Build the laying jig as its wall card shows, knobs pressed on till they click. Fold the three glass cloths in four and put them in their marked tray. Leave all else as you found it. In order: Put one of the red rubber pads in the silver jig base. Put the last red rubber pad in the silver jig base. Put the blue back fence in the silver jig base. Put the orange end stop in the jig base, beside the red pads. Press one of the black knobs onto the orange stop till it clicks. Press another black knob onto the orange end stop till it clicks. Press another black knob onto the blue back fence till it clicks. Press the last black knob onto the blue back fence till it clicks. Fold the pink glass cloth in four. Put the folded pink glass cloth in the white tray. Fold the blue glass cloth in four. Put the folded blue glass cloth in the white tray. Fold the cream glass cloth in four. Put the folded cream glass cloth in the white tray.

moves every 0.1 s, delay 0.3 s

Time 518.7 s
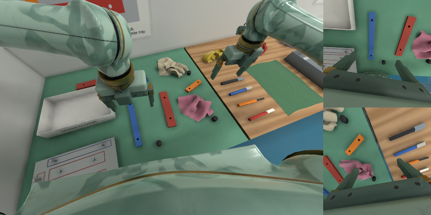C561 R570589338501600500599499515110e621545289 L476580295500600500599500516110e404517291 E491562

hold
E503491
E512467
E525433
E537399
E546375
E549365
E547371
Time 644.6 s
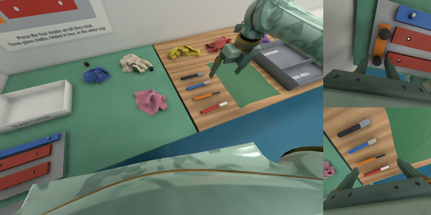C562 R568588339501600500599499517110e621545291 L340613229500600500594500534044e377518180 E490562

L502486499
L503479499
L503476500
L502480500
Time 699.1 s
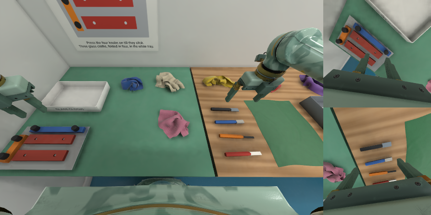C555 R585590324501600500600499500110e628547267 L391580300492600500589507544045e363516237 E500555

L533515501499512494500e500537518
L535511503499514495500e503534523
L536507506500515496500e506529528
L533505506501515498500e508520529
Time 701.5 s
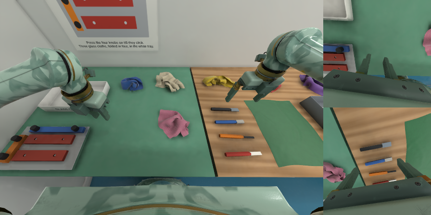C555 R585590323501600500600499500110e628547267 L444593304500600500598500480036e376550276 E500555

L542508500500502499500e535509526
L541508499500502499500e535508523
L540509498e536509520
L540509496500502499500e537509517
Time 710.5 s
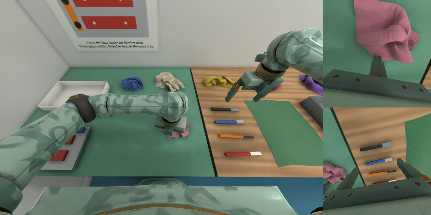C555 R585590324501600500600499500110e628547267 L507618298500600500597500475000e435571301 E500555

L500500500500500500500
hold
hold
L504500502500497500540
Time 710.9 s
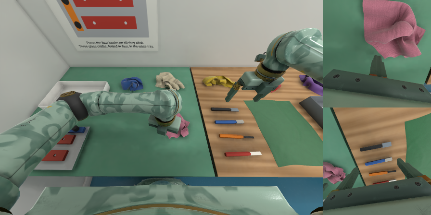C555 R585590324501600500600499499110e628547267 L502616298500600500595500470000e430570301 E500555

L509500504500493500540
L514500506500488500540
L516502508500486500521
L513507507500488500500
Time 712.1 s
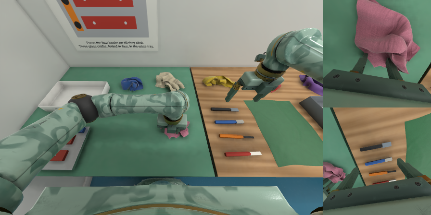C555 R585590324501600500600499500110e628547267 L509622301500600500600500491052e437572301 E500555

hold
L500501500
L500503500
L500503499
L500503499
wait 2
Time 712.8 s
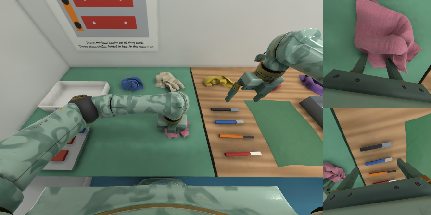C555 R585590324501600500600499500110e628547267 L509623302500600500600500490052e437573300 E500555

hold
L500502500500500501497
hold
L500503499500500500497
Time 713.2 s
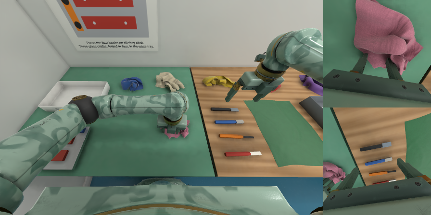C555 R585590324501600500600499500110e628547267 L510623302501600500600499490052e437573300 E500555

hold
L499502499500500500497
hold
L500502499500500500497
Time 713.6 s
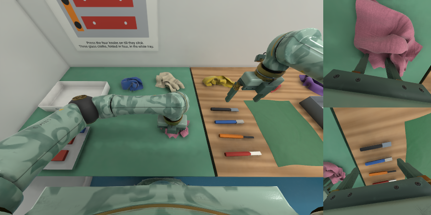C555 R585590324501600500600499500110e628547267 L510623302500600500600500490047e437573300 E500555

hold
L500503499499500500497
hold
L500502499500500500497
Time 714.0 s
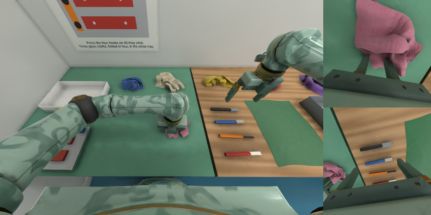C555 R585590324501600500600499500110e628547267 L509623302500600501600500490042e437573300 E500555

hold
L500503499500500500497
hold
L500502500500500500497
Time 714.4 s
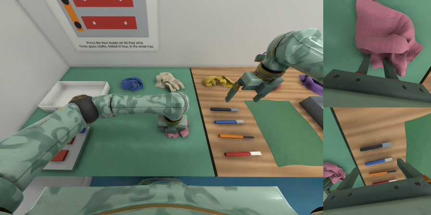C555 R585590324501600500600499500110e628547267 L509623302500600500600500490037e437573300 E500555

hold
L500503499500500500497
hold
L500502499500500500497
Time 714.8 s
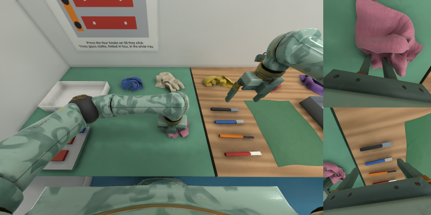C555 R585590324501600500600499500110e628547267 L510623302500600500600500491032e437573301 E500555

hold
L500503499500500500497
hold
L500502499500500500497
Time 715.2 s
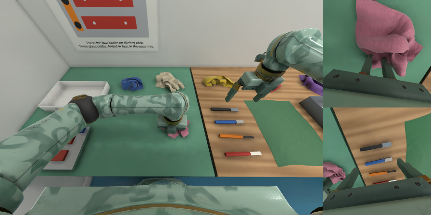C555 R585590324501600500600499500110e628547267 L510623302500600500600500491027e437573301 E500555

hold
L499503500499500500497
hold
L500502499500500500497
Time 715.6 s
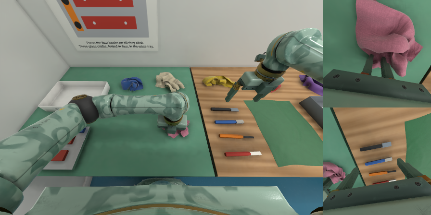C555 R585590324501600500600499500110e628547267 L510623302500600500600500491022e437573301 E500555

hold
L500503499500500500497
hold
L500500500
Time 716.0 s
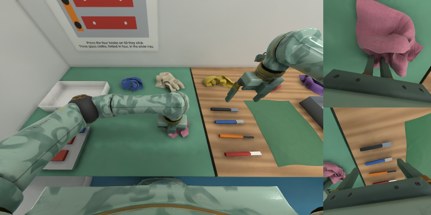C555 R585590324501600500600499500110e628547267 L510623302500600500600500491017e437573301 E500555

hold
hold
hold
L500500499500500500503
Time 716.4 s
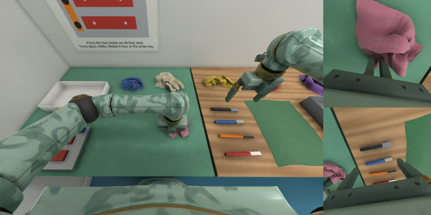C555 R585590324501600500600499500110e628547267 L509623302500600500600500491014e437572301 E500555

L500500499500500500497
L500500500500500500497
L500501500500500500497
L500502500
L500502499500500500497
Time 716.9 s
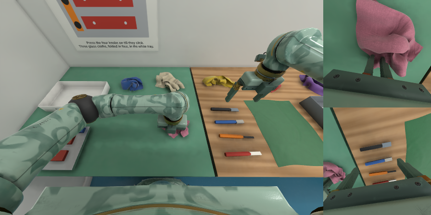C555 R585590324501600500600499500110e628547267 L509623302500600500600500491013e437572301 E500555

hold
L500502499500500500497
hold
hold
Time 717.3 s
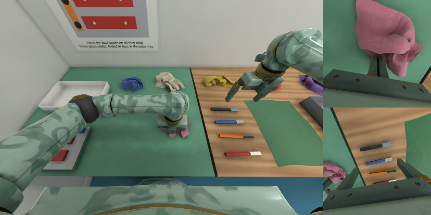C555 R585590324501600500600499500110e628547267 L510623302500600500600500491004e437572301 E500555

hold
hold
L500502499500500500508
hold
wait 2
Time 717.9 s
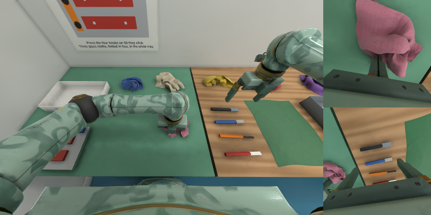C555 R585590324501600500600499500110e628547267 L510623302500600500600500491002e437572301 E500555

hold
L498497499500501500500
L496493498500502500500
L493487497500503500500
L490483496500504500500
L486486496500505500500
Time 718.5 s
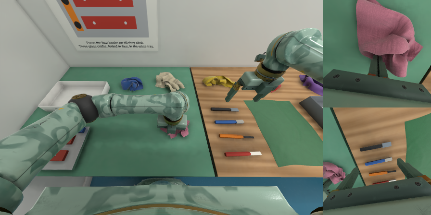C555 R585590324501600500600499500110e628547267 L509622301500600500600500490002e437572301 E500555

L482490497499505500500
L479495496499505500500
L478497496500504500500e478502496
L477499496500504500500
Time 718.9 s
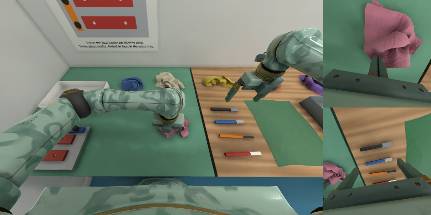C555 R585590324501600500600499500110e628547267 L504617300500600500599500484002e433568303 E500555

L477499496500504500500
L476499497500505501500
L476499497500505501500
L476499496500505500500
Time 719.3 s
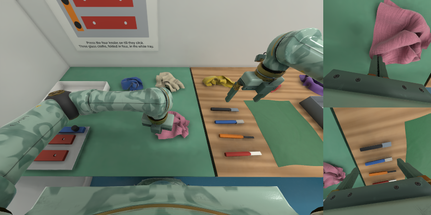C555 R585590324501600500600499500110e628547267 L495615299501600500598499478002e424568301 E500555

L477499496500504500500
L477499496500504501500e478502490
L478499497500504501500
L481499497500504500500
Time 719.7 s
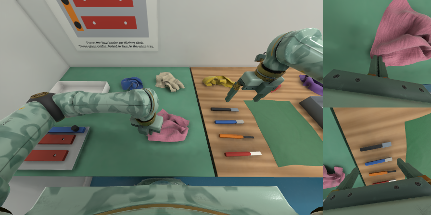C555 R585590324501600500600499500110e628547267 L485615297501600500596499471002e414567299 E500555

L487499497499503500500
L493500499
hold
hold
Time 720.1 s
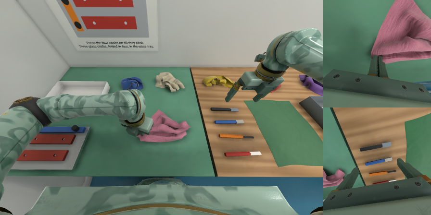C555 R585590324501600500600499500110e628547267 L477615296501600500594499466002e405568294 E500555

L500499499
hold
hold
hold
R492501497500499500460
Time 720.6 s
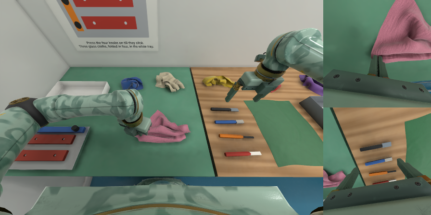C555 R585590324501600500600499500110e628547267 L475615296500600499594500465002e403568294 E500555

R482502495500498500460
R471504493500498500460
R464505491500497500479
R461505490500497500500
R460505490500497501500
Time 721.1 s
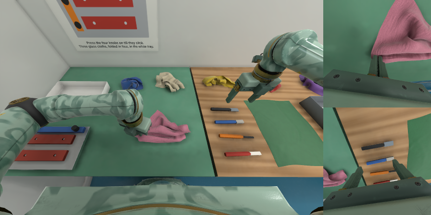C555 R581591323501600500600499501071e627547269 L475615296500600499594500465002e403568294 E500555

R460505490500497501500
R459506489500496501500
R459505489500496500500
R459505490500496500500e477508523
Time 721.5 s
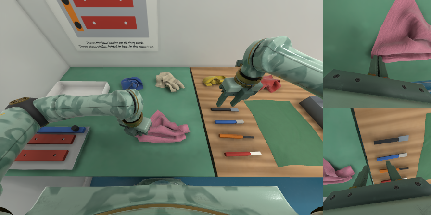C555 R566593319501600500600499505050e622549276 L475615296500600499594500465002e403567294 E500555

R460505490500497501500e474509522
R460506490499497501500e473508521
R460506489500496501500e471506521
R461505490500496501500e471505520
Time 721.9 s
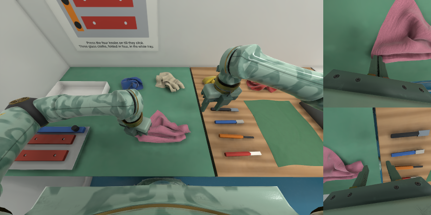C555 R549596315501600501599499510050e613551286 L475615296500600499594500465002e403567294 E500555

R468504492e475506515
R477502494500498500500
R488501496
hold
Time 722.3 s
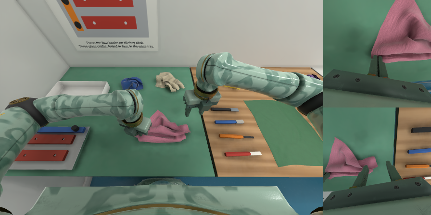C555 R532598311500600500599500516050e601554295 L475615296500600499594500465002e403567294 E500555

hold
hold
hold
R495502502500497500488
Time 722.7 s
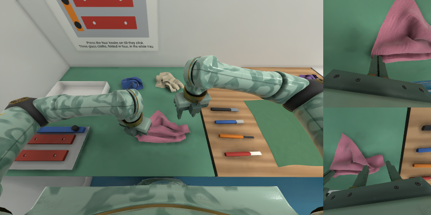C555 R526599310501600500599499517050e596555298 L475615296500600499594500465002e403567294 E500555

R489504505500493500500
R483506509500489500500
R479507512500485501500
R476508513500483501500
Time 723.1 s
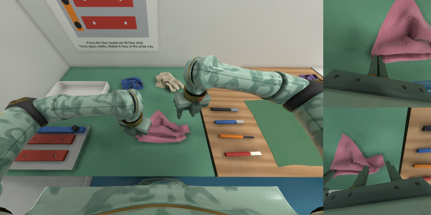C555 R525600310500600500598500519044e595555298 L475615296500600500594500465002e403567294 E500555

R476508513501484500500
R476508513501484500500e473514504
R476508513501484501500
R476508513501483501500
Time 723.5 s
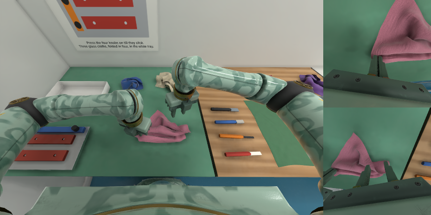C555 R517603315500600499593500538038e586559301 L475615296500600499594500465002e403567294 E500555

R476508514501483500500
R476510513501483500500
R477512511501484501500
R480517508501487501500e476519494
